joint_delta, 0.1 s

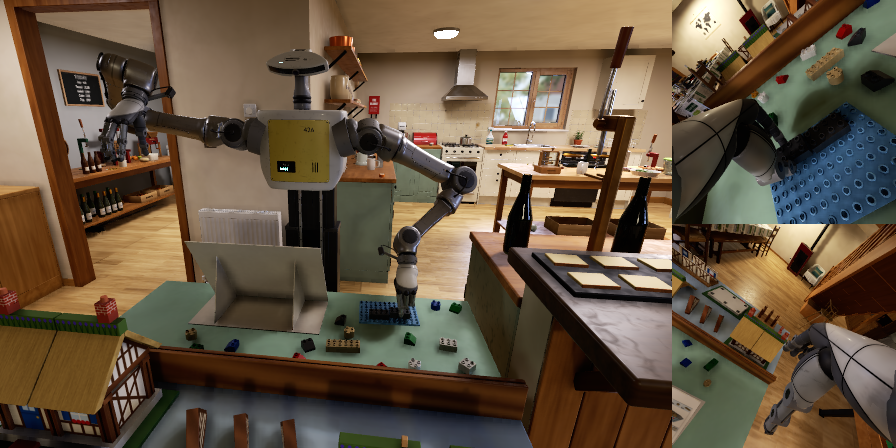R joints 13 96 18 120 -90 82 -145, 452 -384 530, 0 0 -100, 100 0 0, 104, tips 9 -10 133, 25 112 135, 7 113 135, -11 113 131. L joints -18 67 -46 122 -17 -44 82, 337 372 36, 0 0 -100, -100 -1 0, 14, tips 15 -29 134, 16 -69 135, 7 -48 68, -11 -46 60. Torso joints 812. Base. Camera 1329 291 637, -94 -12 -30, -13 99 0

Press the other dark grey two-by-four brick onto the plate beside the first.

Rt500500500i500500500r500500500 L501500500501501499500486t504458481i509543478m500500500r500501501 B500500500
